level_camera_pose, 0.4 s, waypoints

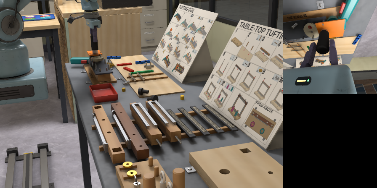R -231 319 1697, 0 100 1, -35 -1 94, 36. Base. Camera 1218, -1 33 94, 100 4 0
R442580674500600501465499594036 B500500500

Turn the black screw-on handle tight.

R440580671499600500403499525036
